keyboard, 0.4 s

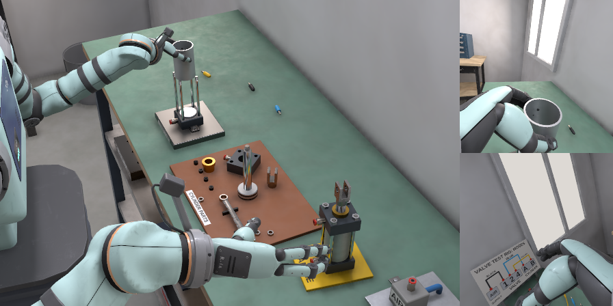R 56 575 552, 56 39 73, 80 -4 -59, 81, tips 13 -10 103, 18 89 104, 3 90 105. L -143 830 1461, 74 59 33, 40 1 -92, 48, tips 13 -9 104, 17 -69 106, 3 -70 105. Base. Camera 1066, -2 62 78, 100 3 0

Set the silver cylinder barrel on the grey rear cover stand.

L> f6 x14
